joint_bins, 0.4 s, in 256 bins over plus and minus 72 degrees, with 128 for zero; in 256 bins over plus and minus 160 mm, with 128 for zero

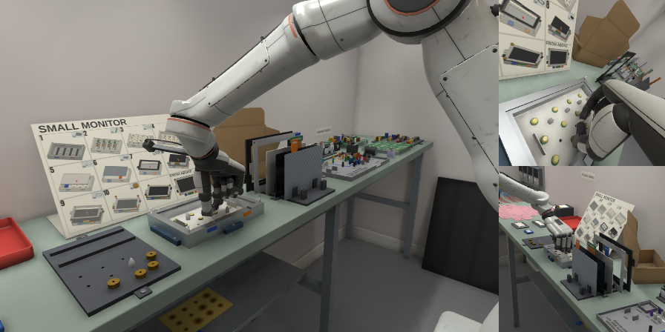R joints -10 25 94 -64 68 79, 695 -17 26, 1 -2 -100, 44 -90 3, 0, tips 25 52 154, 26 81 157, 9 63 91, -14 61 82, -31 58 74. Torso joints 405. Base. Camera 129 449 339, 66 -71 -25, -73 -68 -2

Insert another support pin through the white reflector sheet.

128 128 128 128 127 129 0 128 128 128 128 128 128 128 128 128 128 128 128 128 128 128 128 128 128 128
